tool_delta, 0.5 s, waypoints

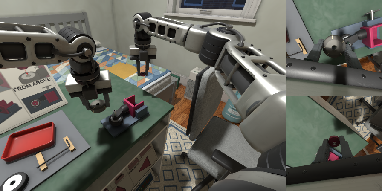R -2 276 545, 0 100 0, 100 0 9, 27. L -153 282 325, -5 98 20, 97 0 24, 52. Base. Camera 1218, 0 60 80, 100 0 0

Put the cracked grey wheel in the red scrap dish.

R500500500500500500474 L480296521513500437490 B500500500
